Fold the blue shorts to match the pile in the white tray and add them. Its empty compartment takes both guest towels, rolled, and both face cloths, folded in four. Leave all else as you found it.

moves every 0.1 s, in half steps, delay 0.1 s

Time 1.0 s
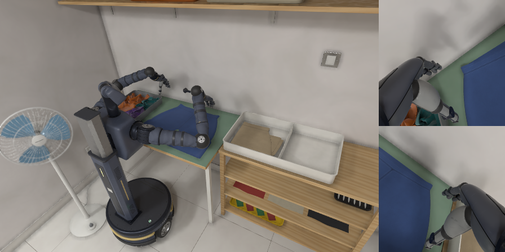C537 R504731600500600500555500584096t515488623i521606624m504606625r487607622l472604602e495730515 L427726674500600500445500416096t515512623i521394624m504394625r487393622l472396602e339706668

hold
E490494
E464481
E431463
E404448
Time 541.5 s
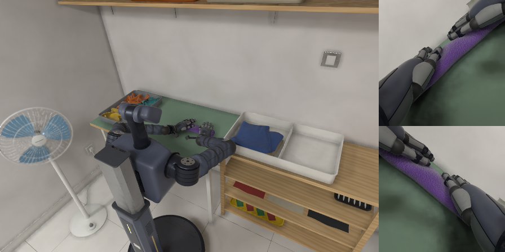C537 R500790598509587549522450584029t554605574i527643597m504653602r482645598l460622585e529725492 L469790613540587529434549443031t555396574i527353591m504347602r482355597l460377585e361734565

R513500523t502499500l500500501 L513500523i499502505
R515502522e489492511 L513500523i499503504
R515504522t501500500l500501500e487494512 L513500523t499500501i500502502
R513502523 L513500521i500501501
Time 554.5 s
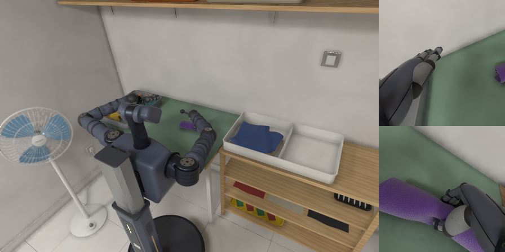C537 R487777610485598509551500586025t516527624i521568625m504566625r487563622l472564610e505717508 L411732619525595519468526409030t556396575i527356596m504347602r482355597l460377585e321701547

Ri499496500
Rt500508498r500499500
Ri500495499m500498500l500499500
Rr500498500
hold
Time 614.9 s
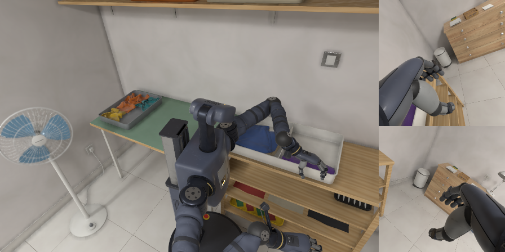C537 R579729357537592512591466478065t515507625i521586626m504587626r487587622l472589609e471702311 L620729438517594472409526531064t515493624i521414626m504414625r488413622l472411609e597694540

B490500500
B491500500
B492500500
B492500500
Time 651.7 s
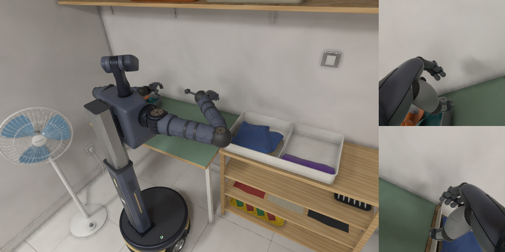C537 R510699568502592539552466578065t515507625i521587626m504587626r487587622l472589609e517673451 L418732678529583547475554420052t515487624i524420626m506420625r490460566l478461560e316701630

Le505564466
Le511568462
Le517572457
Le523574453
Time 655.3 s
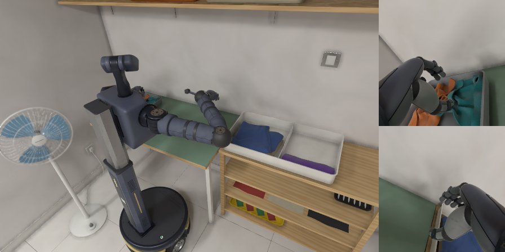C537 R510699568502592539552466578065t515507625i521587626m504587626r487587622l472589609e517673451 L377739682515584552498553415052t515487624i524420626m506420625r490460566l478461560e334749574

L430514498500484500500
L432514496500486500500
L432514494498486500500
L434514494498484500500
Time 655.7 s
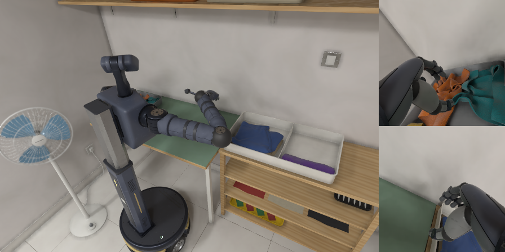C537 R510699568502592539552466578065t515507625i521587626m504587626r487587622l472589609e517673451 L362742681509584553508552415052t515487624i524420626m506420625r490460566l478461560e331748568

L446510496500488500500
L464508497500492502500
L482504499
L494502498500498500500
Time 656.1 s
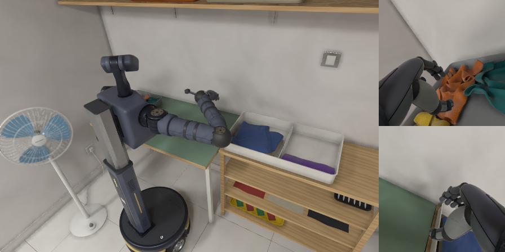C537 R510699568502592539552466578065t515507625i521587626m504587626r487587622l472589609e517673451 L349744680504585553515552416052t515487624i524420626m506420625r490460566l478461560e329747563

L500500500
hold
L498500500
L488504496500498500500
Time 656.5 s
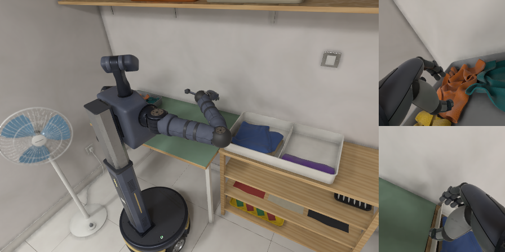C537 R510699568502592539552466578065t515507625i521587626m504587626r487587622l472589609e517673451 L349744680504585553516552416052t515487624i524420626m506420625r490460566l478461560e329747563

L474508493500494500500e488492486
L460512487498492500500e465482479
L448514486498490500500e463478475
L443516484500490500500e479484471
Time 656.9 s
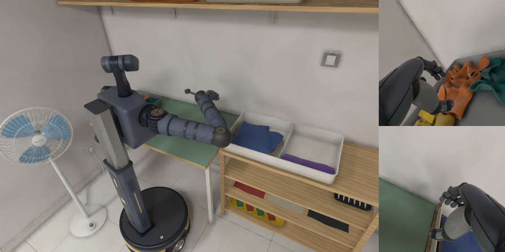C537 R510700568502592539552466578065t515507625i521587626m504587626r487587622l472589609e517673451 L344746679502585552519551416052t515487624i524420626m506420625r490460566l478461560e326745560

L445518484500490500500e491490470
L445518484498490500500
L448516486498490500500
L458514487500492500500
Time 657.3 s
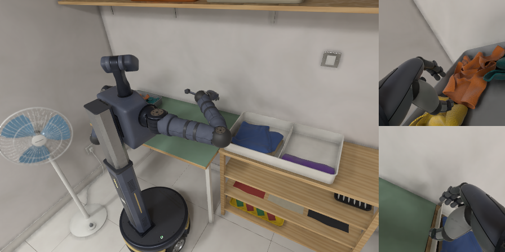C537 R510700568502592539552466578065t515507625i521587626m504587626r487587622l472589609e517673451 L332750675498586552525550417052t515487624i524420626m506420625r490460566l478461560e322743554

L470510491500494500500
L486504496
hold
L500500500
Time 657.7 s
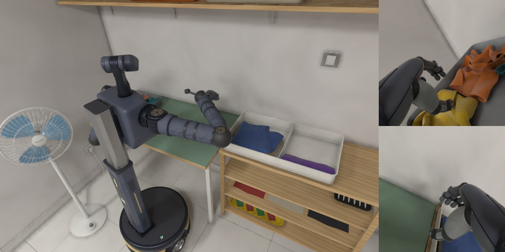C537 R510699568502592539552466578065t515507625i521587626m504587626r487587622l472589609e517673451 L325752674496586551529550418052t515487624i524420626m506420625r490460566l478461560e322742551

hold
Lt500496500i500504500m500504500
L498508498502500500500t501491499l501500499
L496518498t500497500m500503500
L492526498504502502500t500491499i500505499m500505499
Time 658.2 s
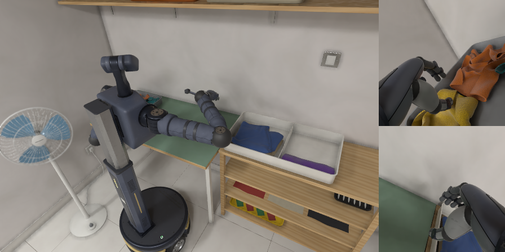C537 R510699568502592539552466578065t515507625i521587626m504587626r487587622l472589609e517673451 L324753673496585552529551419043t515481624i524423626m506423625r490460566l479461560e322742551

L490530498508504502500t499502501i500501500m500501500
L488534498508506502500r500500501
L490534498506506502500
L492528498506504502500t500502500i500499500m500499500
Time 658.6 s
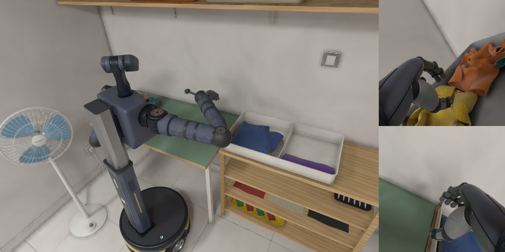C537 R510699568502592539552466578065t515507625i521587626m504587626r487587622l472589609e517673451 L322761673497582557525555421042t515482625i524425626m506425625r490460566l479461559e324742547

L494518498
L498508500
L500502500
hold
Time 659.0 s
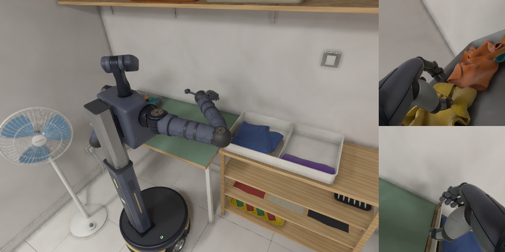C537 R510699568502592539552466578065t515507625i521587626m504587626r487587622l472589609e517673451 L321763673497581558524557421044t515483625i524424625m506424625r490460566l479461559e325742546

hold
L498502500t500495500i500504500m500504500
L498504500502498502500t501494499i500503500m500502500r500500499
L496508500504496502500t502482496i499508498m500507498r500499498l500500498
L496510500504494502500t500496500i500502500m500501500r500499500l500500501
L496508502504494502500t501489498i499507499m500506499r500499499l500500499
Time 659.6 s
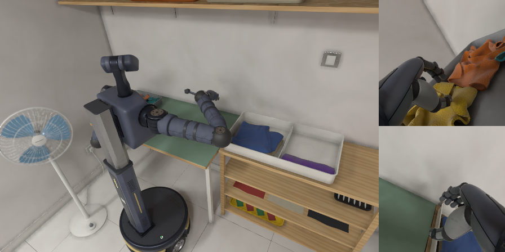C537 R510699568502592539552466578065t515507625i521587626m504587626r487587622l472589609e517673451 L321764673496581559525558423032t516475623i523428625m506428625r490460565l479461559e327743546

L494510502504494502500t499508502i501498501m500499501r500500501l500500501
L494510502504494502500m500499501
L494510502504494502500
L496510502504494502500i500499500
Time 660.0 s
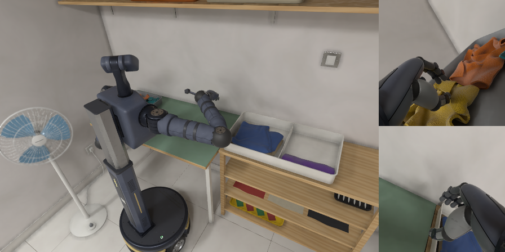C537 R510699568502592539552466578065t515507625i521587626m504587626r487587622l472589609e517673451 L319766674492578561528561426032t515476624i524429625m506429625r490460566l479461559e335747546

L496510504
L494508504502496502500
L494506506
L494508508
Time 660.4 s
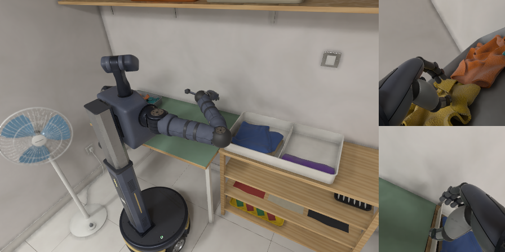C537 R510699568502592539552466578065t515507625i521587626m504587626r487587622l472589609e517673451 L318768675489577563530563428034t515478625i524429625m506429625r490460566l479461559e339748547

L494506508
L494504508
L496504508
hold
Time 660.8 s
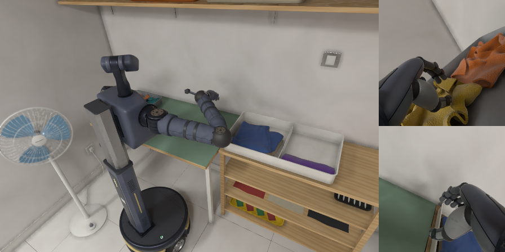C537 R510699568502592539552466578065t515507625i521587626m504587626r487587622l472589609e517673451 L317769676488577563530563428034t515478625i524429625m506429625r490460566l479461559e338749549

L500502502
hold
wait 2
L498502502500500498500
L498506504498500498500
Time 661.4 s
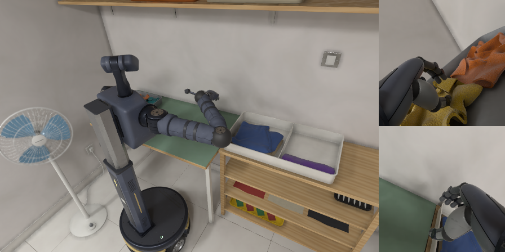C537 R510699568502592539552466578065t515507625i521587626m504587626r487587622l472589609e517673451 L317770677488577563530563428034t515478625i524429625m506429625r490460566l479461559e338749550

L496508506496500498500
L496508508494500496500
L496510508494500496500t500501500
L496510508494500498500t500502500
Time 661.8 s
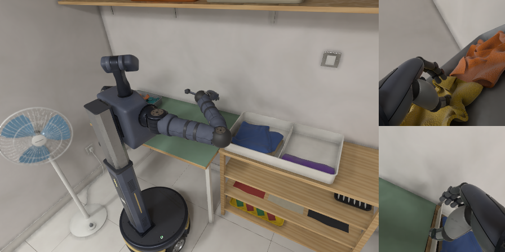C537 R510699568502592539552466578065t515507625i521587626m504587626r487587622l472589609e517673451 L317771678490579561531560427033t515477624i524429625m506429625r490460566l479461559e336748551

L494506510496500498500
L494504508
L494502508
L492502510
